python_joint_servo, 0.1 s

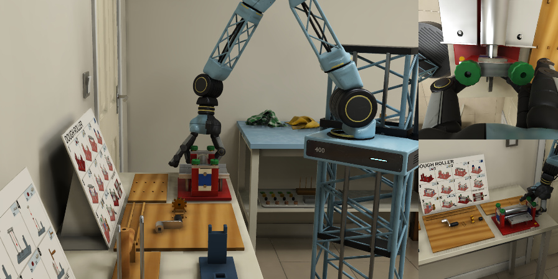R joints 50 25 -11 127 36 32 -42, 373 -410 919, 21 9 -97, 65 -76 7, 39, tips 0 -32 175, 30 108 171, 0 30 178, -30 94 177. Torso joints 498. Base. Camera 1805 712 1404, -78 -59 -21, -61 79 2
arm.servo_j([0.873, 0.436, -0.196, 2.217, 0.625, 0.557, -0.738])
arm.gripper.move(0.039)
arm.move_thumb(0.000, -0.032, 0.175)
arm.move_index(0.030, 0.108, 0.171)
arm.move_middle(0.000, 0.030, 0.178)
arm.move_ring(-0.030, 0.094, 0.177)
torso.move(0.498)
base.move(0.000, 0.000, 0.000)

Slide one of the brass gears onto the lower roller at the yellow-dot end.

arm.gripper.move(0.045)
arm.move_thumb(0.000, -0.036, 0.175)
arm.move_index(0.030, 0.108, 0.170)
arm.move_middle(0.000, 0.033, 0.178)
